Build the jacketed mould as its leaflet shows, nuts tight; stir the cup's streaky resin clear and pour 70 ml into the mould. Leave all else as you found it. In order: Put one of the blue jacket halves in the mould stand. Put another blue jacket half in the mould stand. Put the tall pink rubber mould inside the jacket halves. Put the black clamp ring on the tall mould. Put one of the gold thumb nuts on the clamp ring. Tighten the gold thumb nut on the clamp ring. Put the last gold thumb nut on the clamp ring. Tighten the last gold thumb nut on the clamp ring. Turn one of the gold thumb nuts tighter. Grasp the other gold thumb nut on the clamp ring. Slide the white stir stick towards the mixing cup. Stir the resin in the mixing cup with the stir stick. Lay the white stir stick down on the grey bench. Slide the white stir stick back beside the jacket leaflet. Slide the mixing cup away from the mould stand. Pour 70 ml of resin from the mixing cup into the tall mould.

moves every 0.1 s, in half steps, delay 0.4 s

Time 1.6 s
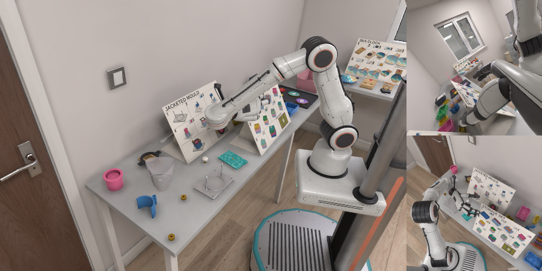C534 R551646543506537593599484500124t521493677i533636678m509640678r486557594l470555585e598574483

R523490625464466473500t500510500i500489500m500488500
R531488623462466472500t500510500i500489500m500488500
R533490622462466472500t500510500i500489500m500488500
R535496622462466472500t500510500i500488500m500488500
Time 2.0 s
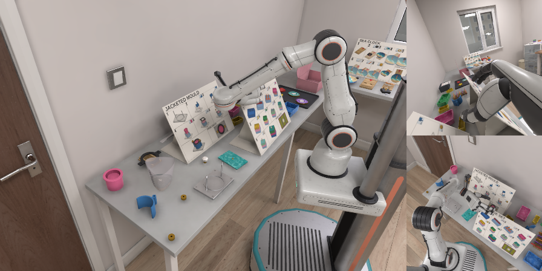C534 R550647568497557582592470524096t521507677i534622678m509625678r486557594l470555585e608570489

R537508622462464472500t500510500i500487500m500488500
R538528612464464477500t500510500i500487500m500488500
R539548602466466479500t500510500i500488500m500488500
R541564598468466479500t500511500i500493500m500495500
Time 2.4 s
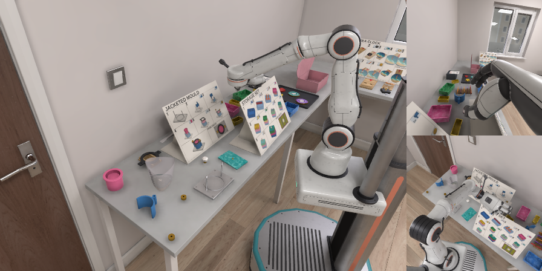C534 R556647594493579560575464555068t521520677i534608678m509609678r486557594l470555585e622566492

R540570594470468479500t500511500m500495500
R540574592472470479500t500504499i500497499m500497499
R538574590472472477500t501513496i499492497m500490497r500501497l500501497
R536576590474474476500t500501500i500499500m501500500r499500500l501500500
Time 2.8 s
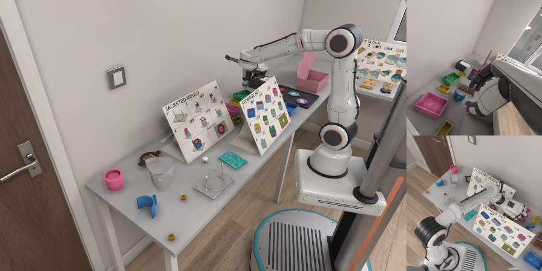C534 R564656616497594533551473581039t522532677i534592679m509593678r486557594l470555585e624566498

R536578590476474476500t500508499i500498500m500498500r500500499l501500499
R533580579478478476500t501513497i499496499m500496498r500500496l500501497
R526580563484482480500t500499500i500502500m500501500r500500501l500500501
R515566537493490487500t499493502i501505501m500504501
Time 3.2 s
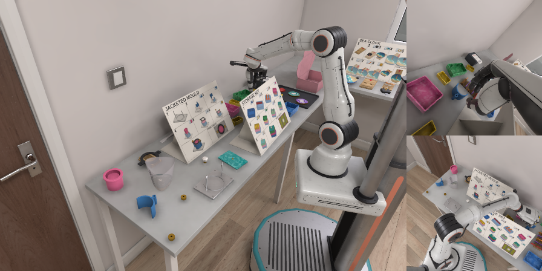C534 R573672635509599510528488595020t522545675i533585677m509586676r486557592l470556583e618572514

R509548515500496496500m500505502l500500502
R502524500m500502501l500500501
R500510498
hold
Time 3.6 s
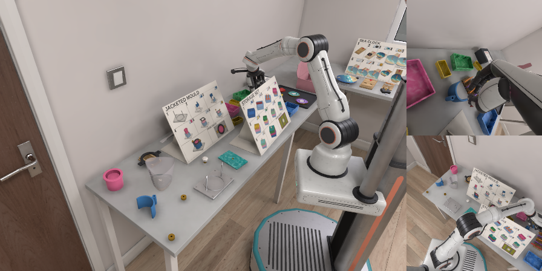C534 R580690650525597496512501599016t522550674i533586677m509587676r486557592l470556583e612584533

R500498498
hold
hold
hold
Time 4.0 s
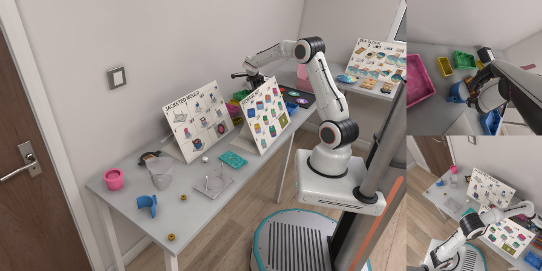C534 R581695651525597497512500599026t521543676i534590678m509590678r486557594l469556585e610587537

R500496496
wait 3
R499502492
R497510484
R496524478
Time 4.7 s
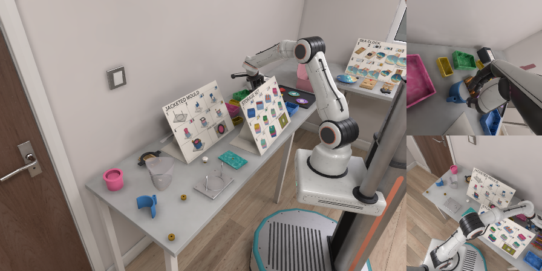C534 R581695650525597497512500599026t521543676i534590678m509590678r486557594l469555585e610587537

R494536475500498498500
R496540482
R499536492500500500500
R502524498
R502510498
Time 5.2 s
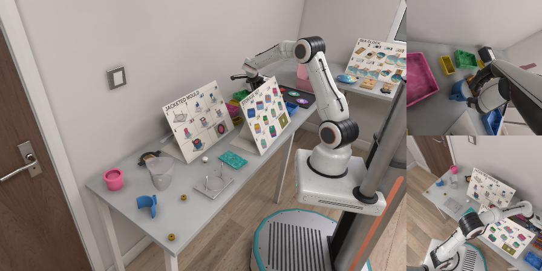C534 R580697648525597497511500599026t521543676i534590678m509590678r486557594l469555585e610586536

hold
R500500496
hold
hold
